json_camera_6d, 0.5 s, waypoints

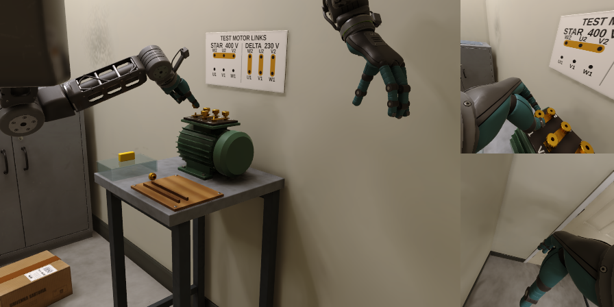R 286 -94 734, 0 95 30, 41 27 -87, 96, tips 15 -12 123, 21 106 124, 4 106 125, -13 107 122. L -114 -161 1207, 60 64 48, 38 31 -87, 7, tips 15 -31 124, 15 -61 125, 7 -45 63, -10 -43 56. Base. Camera 370, 2 -97 -26
{"right": {"position": [0.286, -0.094, 0.734], "rotation": [0.914, -0.117, 0.389, 0.406, 0.275, -0.872], "gripper": 0.096, "thumb": [0.015, -0.012, 0.123], "index": [0.021, 0.106, 0.124], "middle": [0.004, 0.106, 0.125], "ring": [-0.013, 0.107, 0.122]}, "left": {"position": [-0.114, -0.161, 1.207], "rotation": [0.704, -0.708, 0.058, 0.379, 0.305, -0.874], "gripper": 0.007, "thumb": [0.015, -0.031, 0.124], "index": [0.015, -0.061, 0.125], "middle": [0.007, -0.045, 0.063], "ring": [-0.010, -0.043, 0.056]}, "base": [0.000, 0.000, 0.000]}

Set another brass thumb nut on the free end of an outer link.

{"right": {"position": [0.287, -0.094, 0.734], "rotation": [0.914, -0.117, 0.389, 0.406, 0.274, -0.872], "gripper": 0.096, "thumb": [0.015, -0.012, 0.123], "index": [0.021, 0.106, 0.124], "middle": [0.004, 0.106, 0.125], "ring": [-0.013, 0.107, 0.122]}, "left": {"position": [-0.114, -0.154, 1.211], "rotation": [0.702, -0.710, 0.058, 0.382, 0.307, -0.872], "gripper": 0.000, "thumb": [0.017, -0.048, 0.118], "index": [0.018, -0.044, 0.119], "middle": [0.007, -0.044, 0.064], "ring": [-0.010, -0.042, 0.056]}, "base": [0.001, 0.000, 0.000]}
